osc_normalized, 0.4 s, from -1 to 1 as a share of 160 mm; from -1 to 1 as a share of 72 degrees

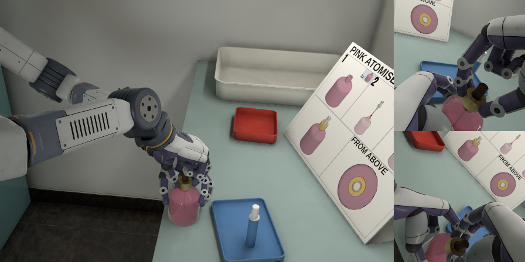R 664 15 897, 0 -1 -100, 85 52 0, 20, tips 16 31 123, 24 66 125, 6 66 125, -10 41 58, -21 40 53. L 665 15 848, 12 -87 -47, -99 -13 0, 58, tips 16 -11 124, 24 -83 125, 6 -84 125, -10 -43 56, -22 -42 51. Camera 729 -658 1449, -5 84 -54, 100 9 4

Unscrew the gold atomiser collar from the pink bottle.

[0.001, 0.004, 0.008, 0.000, 0.000, 0.000, 0.87, -0.013, -0.088, 0.040, 0.005, 0.045, 0.014, 0.000, 0.046, 0.017, 0.000, 0.006, -0.005, -0.002, 0.010, -0.009, 0.000, 0.000, 0.000, 0.000, 0.000, 0.000, 0.10, -0.004, 0.039, 0.012, -0.003, -0.022, 0.006, -0.001, -0.023, 0.005, 0.000, 0.000, 0.000, 0.000, 0.000, 0.000]
